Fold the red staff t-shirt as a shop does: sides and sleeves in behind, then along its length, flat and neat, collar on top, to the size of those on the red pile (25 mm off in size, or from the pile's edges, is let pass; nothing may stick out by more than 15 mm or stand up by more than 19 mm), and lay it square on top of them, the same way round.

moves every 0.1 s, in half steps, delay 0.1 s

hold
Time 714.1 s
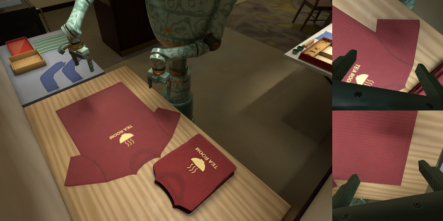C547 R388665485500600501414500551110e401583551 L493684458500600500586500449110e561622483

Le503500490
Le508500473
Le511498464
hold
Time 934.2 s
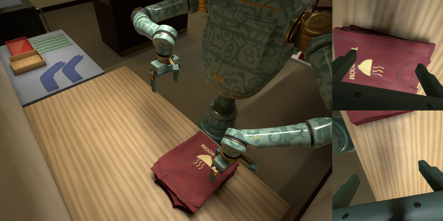C547 R502640417500600500422500437110e474593482 L557684337500600501422500437110e624600333

hold
hold
hold
R507506498500500500460 L499502498500500500460
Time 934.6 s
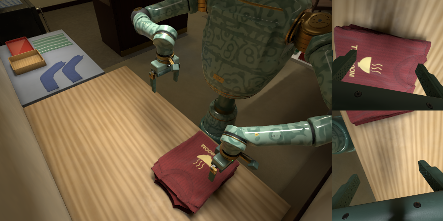C547 R502640417500600500422500437110e474593482 L557681336500600500422500437110e624599333

R514516494500500500460 L493506494500500500460
R527530485500500500460 L487512488500500500460
R539544480500500500478 L482520482500500500468
R551560475 L479528479
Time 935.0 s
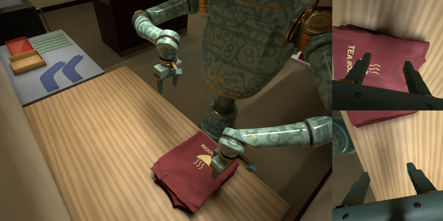C547 R506645415500600500422500437070e475596480 L555683335500600500422500437046e622600333

R556570473 L478532477
R556576473e537562465 L475534478
R554578474e542564471 L475534478
R549580475 L478536481
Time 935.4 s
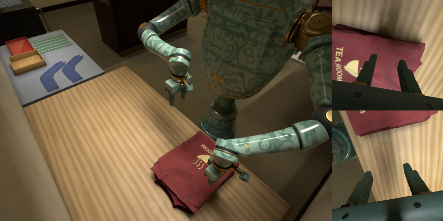C547 R518660409500600501422501437058e481606472 L550690330501600500422501437039e616604335

R546582478 L480536482
R543584481 L484538483
R539584482 L486538485
R534584485 L487538488499500502500
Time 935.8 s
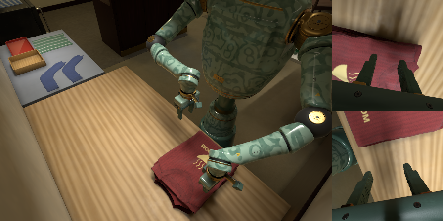C547 R528677404500600501422501437058e491618468 L546698326501600500422501437039e609609339

R529584488 L488540490
R526586489 L492540493
R521588492 L493542496
R518590495 L493544496
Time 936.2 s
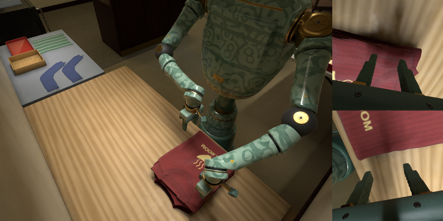C547 R534696402500600501422501437058e500627465 L544707324500600501422501437039e603614344

R516588494 L493544496
R511580497 L497538497
R507568498 L499532498
R502548499 L500522500
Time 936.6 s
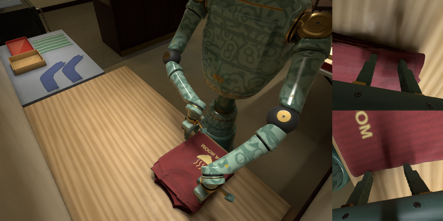C547 R537713401500600501422501437058e510634464 L542715323500600501422500437039e596620351

R502528501 L498514501
R500512500 L500506500
hold
hold
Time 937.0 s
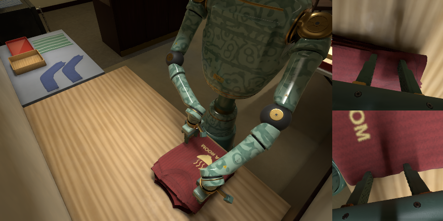C547 R537719401500600500422500437058e514636463 L542718323500600500422500437039e593622354

hold
hold
R499502502 L500504500
R499506502 L500508500
R500506500
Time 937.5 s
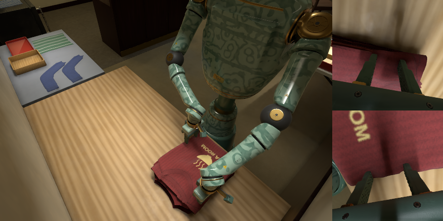C547 R537719401500600500422500437058e514636463 L542718322500600500422500437039e592622355

hold
R500502500
R499504502 L499502502
L499504502
